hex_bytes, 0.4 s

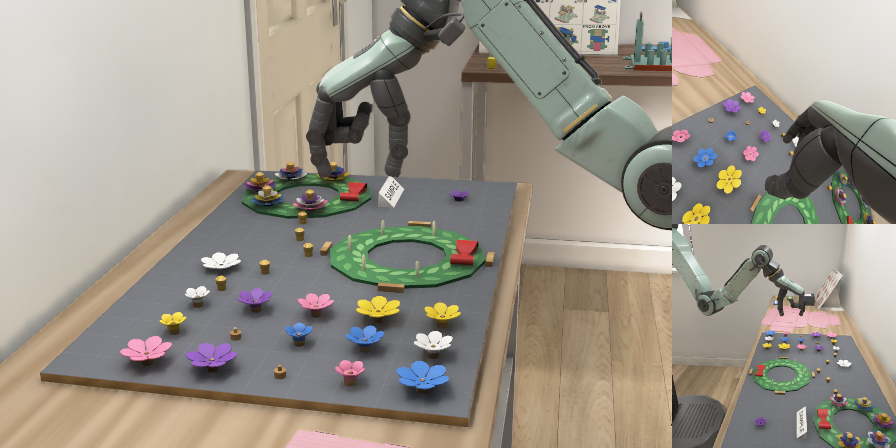R 18 340 1118, 0 100 0, -100 0 8, 42, tips 20 14 149, 20 98 150, 8 52 89, -14 49 80. Camera 550, -1 35 94, 100 3 0

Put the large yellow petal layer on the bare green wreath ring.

7FF8019F3800800800A25800800800800800800800800800800800800
